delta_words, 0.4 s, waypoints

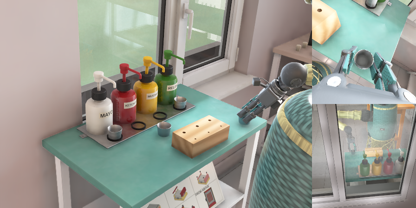R 375 702 1310, -51 81 27, 48 0 88, 47. Camera 751, 2 46 89, 100 -5 0

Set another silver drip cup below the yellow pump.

R left 65 up 31 away 2 cw 1 close 2
